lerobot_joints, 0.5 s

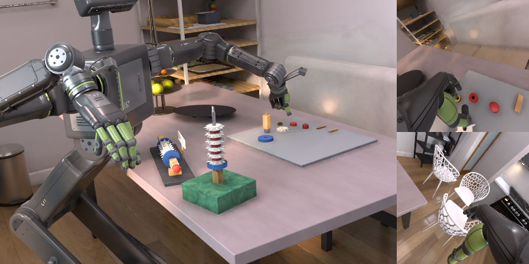R joints 93 111 -64 130 -95 84 -142, 299 -461 267, 0 0 -100, 94 -35 0, 96, tips 15 -12 123, 21 106 124, 4 106 125, -13 107 122, -28 104 102. L joints 98 69 -118 86 57 -84 138, 462 573 61, 22 8 -97, 33 -95 0, 23, tips 16 -20 106, 17 -73 107, 7 -43 75, -10 -40 66, -21 -39 59. Torso joints 333. Base. Camera 816 -1284 604, -35 89 -30, 93 35 -8
{"right_j1.pos": 93.3, "right_j2.pos": 111.4, "right_j3.pos": -64.0, "right_j4.pos": 129.6, "right_j5.pos": -95.1, "right_j6.pos": 84.2, "right_j7.pos": -141.6, "right_grip.pos": 100, "right_thumb_x.pos": 15.0, "right_thumb_y.pos": -12.0, "right_thumb_z.pos": 123.1, "right_index_x.pos": 21.1, "right_index_y.pos": 105.6, "right_index_z.pos": 124.2, "right_middle_x.pos": 4.0, "right_middle_y.pos": 106.3, "right_middle_z.pos": 125.3, "right_ring_x.pos": -12.5, "right_ring_y.pos": 106.7, "right_ring_z.pos": 121.6, "right_little_x.pos": -28.1, "right_little_y.pos": 104.4, "right_little_z.pos": 102.2, "left_j1.pos": 97.8, "left_j2.pos": 69.4, "left_j3.pos": -118.2, "left_j4.pos": 86.5, "left_j5.pos": 57.1, "left_j6.pos": -84.3, "left_j7.pos": 138.0, "left_grip.pos": 24, "left_thumb_x.pos": 16.3, "left_thumb_y.pos": -20.4, "left_thumb_z.pos": 106.1, "left_index_x.pos": 16.6, "left_index_y.pos": -72.8, "left_index_z.pos": 107.4, "left_middle_x.pos": 6.6, "left_middle_y.pos": -43.1, "left_middle_z.pos": 74.6, "left_ring_x.pos": -10.3, "left_ring_y.pos": -40.3, "left_ring_z.pos": 65.7, "left_little_x.pos": -21.3, "left_little_y.pos": -39.5, "left_little_z.pos": 59.3, "t1.pos": 333.1, "forward.pos": 0.0, "left.pos": 0.0, "turn_left.pos": 0.0}

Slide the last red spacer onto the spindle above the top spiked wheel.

{"right_j1.pos": 93.3, "right_j2.pos": 111.4, "right_j3.pos": -64.0, "right_j4.pos": 129.6, "right_j5.pos": -95.2, "right_j6.pos": 84.2, "right_j7.pos": -141.6, "right_grip.pos": 100, "right_thumb_x.pos": 14.9, "right_thumb_y.pos": -12.0, "right_thumb_z.pos": 123.1, "right_index_x.pos": 21.1, "right_index_y.pos": 105.6, "right_index_z.pos": 124.2, "right_middle_x.pos": 3.9, "right_middle_y.pos": 106.3, "right_middle_z.pos": 125.3, "right_ring_x.pos": -12.6, "right_ring_y.pos": 106.7, "right_ring_z.pos": 121.6, "right_little_x.pos": -28.2, "right_little_y.pos": 104.3, "right_little_z.pos": 102.2, "left_j1.pos": 96.9, "left_j2.pos": 69.3, "left_j3.pos": -118.0, "left_j4.pos": 84.8, "left_j5.pos": 56.7, "left_j6.pos": -82.8, "left_j7.pos": 137.0, "left_grip.pos": 23, "left_thumb_x.pos": 16.3, "left_thumb_y.pos": -20.3, "left_thumb_z.pos": 106.2, "left_index_x.pos": 16.7, "left_index_y.pos": -73.0, "left_index_z.pos": 107.3, "left_middle_x.pos": 6.6, "left_middle_y.pos": -43.2, "left_middle_z.pos": 74.7, "left_ring_x.pos": -10.1, "left_ring_y.pos": -40.4, "left_ring_z.pos": 66.0, "left_little_x.pos": -21.6, "left_little_y.pos": -39.6, "left_little_z.pos": 58.6, "t1.pos": 333.2, "forward.pos": 0.0, "left.pos": 0.0, "turn_left.pos": 0.0}
